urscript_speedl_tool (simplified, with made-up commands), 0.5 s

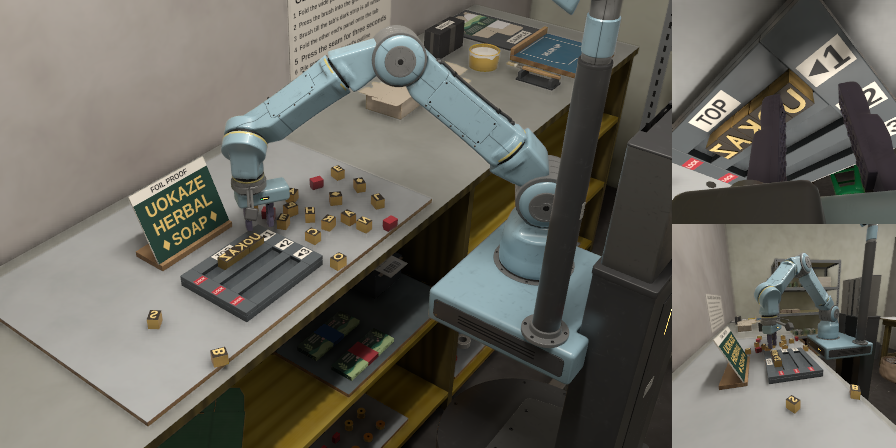R -172 988 1410, 0 100 -1, 94 0 34, 32. Camera 1064, 0 57 82, 100 0 0

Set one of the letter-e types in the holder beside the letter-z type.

speedl(in_tool([0.060, 0.114, 0.013, 0.00, 0.00, -1.45]), a=5)
rq_move(140)
